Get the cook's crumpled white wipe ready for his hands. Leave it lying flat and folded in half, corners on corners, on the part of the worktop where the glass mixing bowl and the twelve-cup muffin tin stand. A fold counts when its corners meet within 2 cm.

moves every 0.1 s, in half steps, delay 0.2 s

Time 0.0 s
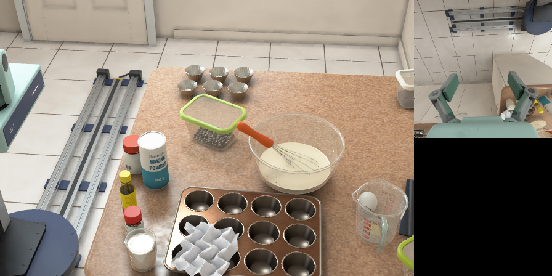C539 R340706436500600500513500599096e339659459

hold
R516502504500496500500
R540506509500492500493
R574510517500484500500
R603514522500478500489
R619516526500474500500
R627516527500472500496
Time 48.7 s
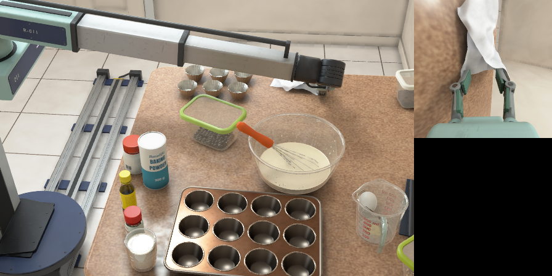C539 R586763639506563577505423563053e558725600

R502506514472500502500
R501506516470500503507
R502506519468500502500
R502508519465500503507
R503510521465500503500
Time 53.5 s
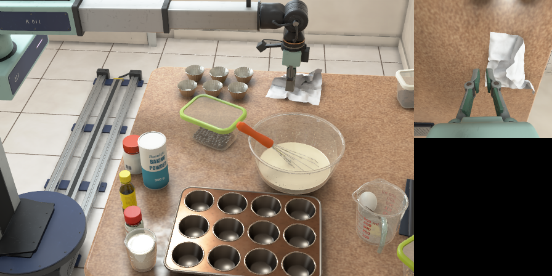C539 R559755623500600500523500597014e534698626

R504506502511500496500
R506512505521502495500
R510516507530502493500
R513520509536502491500
R515522510541500489500
R513522511541502489500
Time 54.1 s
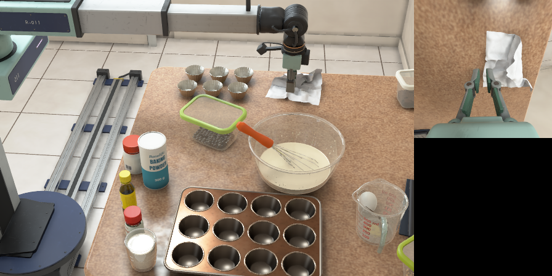C539 R560756624502600508524492597014e534700622

R511520510538502490500
R511524514530502493500
R511532519520500496500
R510538525510500498500
R509540527
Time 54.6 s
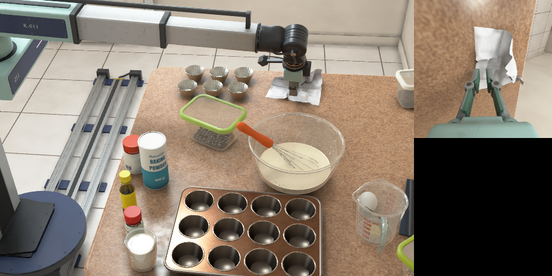C539 R563760626509593536523463590014e533708610

R506530523493500501505
R503520517478500505500
R503512513464500509513
R503512513459500511500
R505512513459500511511
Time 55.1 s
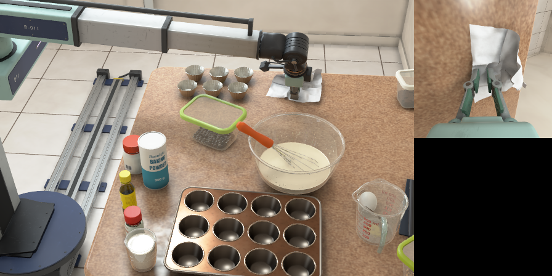C539 R565767631510591539523459588016e535714614

R504508515462500510500
R505508516469500509514
R505506518479500505500
R505506518487500503515
R505506518
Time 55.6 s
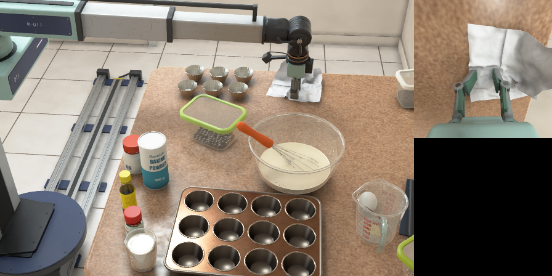C539 R565769634503599510525489596049e539711631

R506508519497500501517
R505510521
R506512523500500500519
R506516528500500500500
R506506523
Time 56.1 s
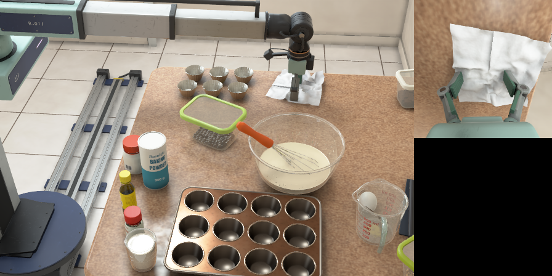C539 R566770638501600504525495597082e541712637

R505482513
R499448502500502500490
R492414489500502500492
R482394478497504501473
R473390464495506502500
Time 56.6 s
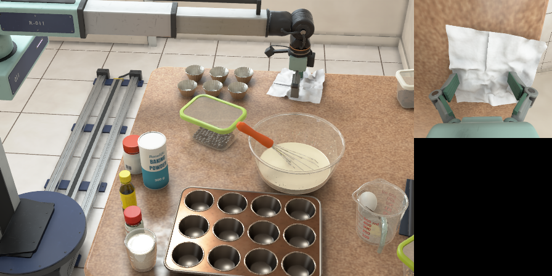C539 R567769642501600504525496597096e542711641

R471402459495508502474
R474422463495506502500
R482450473
R491474487497502501500
hold
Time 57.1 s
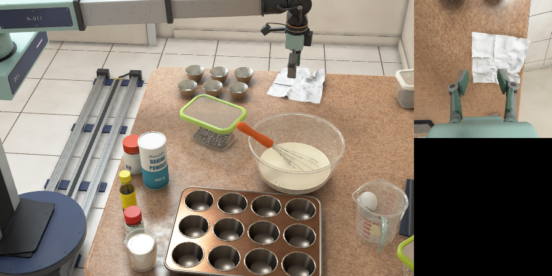C539 R562747635501600501529499596060e537692636

hold
hold
R496514516500502500493
R491530531500504500480
R484552555500506500500
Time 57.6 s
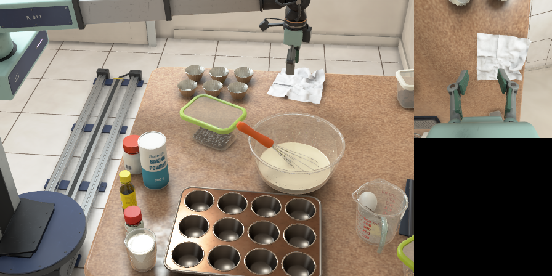C539 R561744634500600500530500595060e536689635

R480566568500506500479
R479572565500506500500
R484570555
R489566535502504501500
R496560518
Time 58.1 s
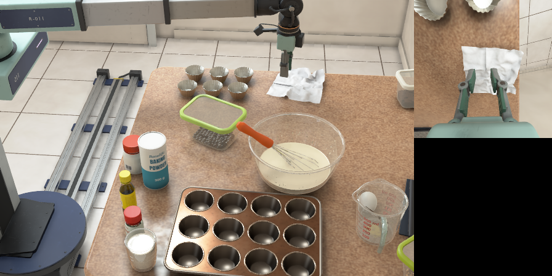C539 R558754644500600500533500594032e533698645

R498556508
R498548499
R496532480500496500500
R496516458500492500500
R494508437500488500500
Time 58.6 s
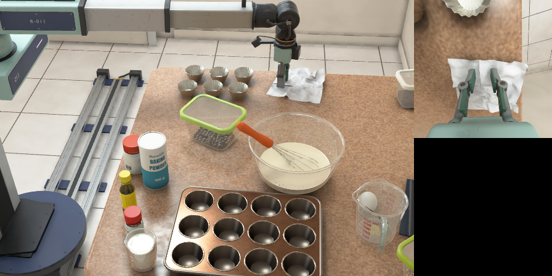C539 R557767649500600501535499594032e532710649

R493508423500488500500
R492508422500488500500
R491508433498490499512
R494508454497492501500
R496510476497496501524
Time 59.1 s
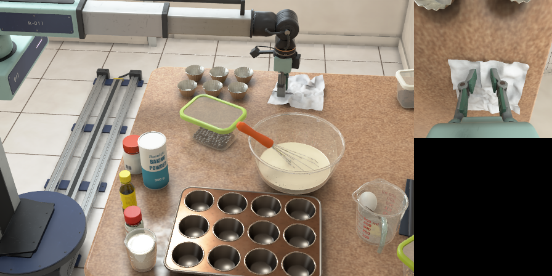C539 R555769636500600501527499596031e531711638

R500512491
R501508498500500500512
R501510498
hold
R501490498
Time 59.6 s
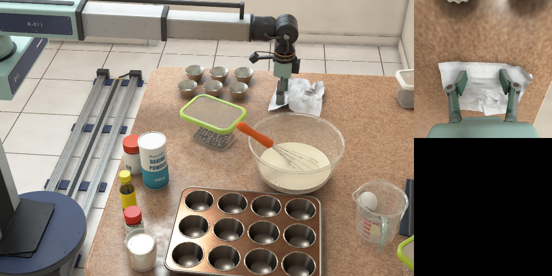C539 R555770632500600500525500597068e530712633

R500472496500500500490
R494458486500500500490
R487456471500500500460
R483472458500500500466
R482488451500500500467
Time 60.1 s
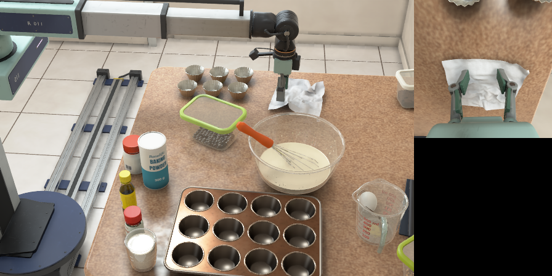C539 R554765630500600500525500597055e530709633

R483506458
R487522467
R492536480
R495538491502500501517
R499528502507500499500
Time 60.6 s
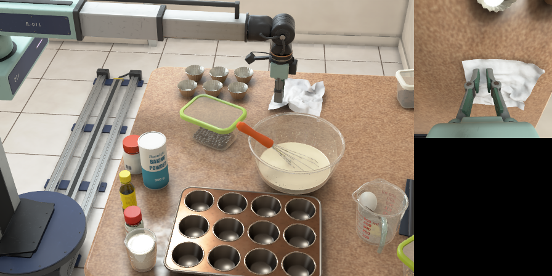C539 R551765622500600500525500597014e526707625

R502514505511500496533
R504508511
R505506518504500500515
R507510526
R507510526500500500521
